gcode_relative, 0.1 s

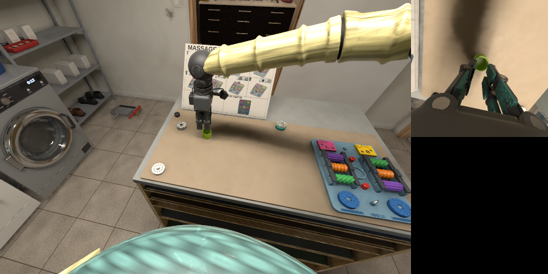R 600 205 85, 1 -1 -100, -99 -17 -1, 24. Camera 125 28 541, 65 23 -73, 34 -94 0

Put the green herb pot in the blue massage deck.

G91 G1 X0.1 Y0.6 Z-2.7
